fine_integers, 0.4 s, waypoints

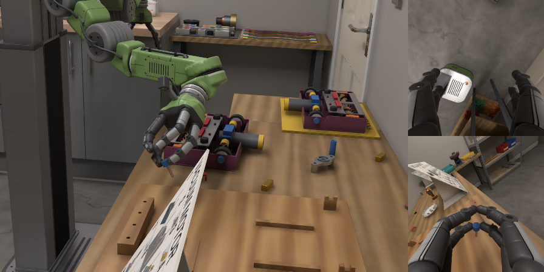R 388 -644 124, -23 -89 -40, -83 40 -40, 0, tips 18 -4 146, 18 9 146, -18 14 147, -18 -13 146. L 90 529 85, 0 1 -100, 92 39 0, 126, tips 18 74 147, 18 -74 147, -18 -74 147, -18 74 147. Base. Camera 558 -1608 524, -9 93 -35, 99 11 4
38825,-64365,12365,9076,-19727,10938,0,1845,-414,14638,1842,856,14635,-1842,1380,14654,-1842,-1338,14632,9011,52853,8532,-17268,-26183,-44,12610,1842,7400,14658,1842,-7406,14654,-1842,-7406,14654,-1842,7407,14654,0,0,0

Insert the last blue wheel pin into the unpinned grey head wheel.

41625,-52326,12267,4154,-24103,11597,0,1845,-210,14453,1842,459,14437,-1842,852,14532,-1842,-758,14465,9008,52833,8482,-17286,-26199,-31,12610,1842,7400,14657,1842,-7408,14653,-1842,-7408,14654,-1842,7408,14653,-3,-3,2
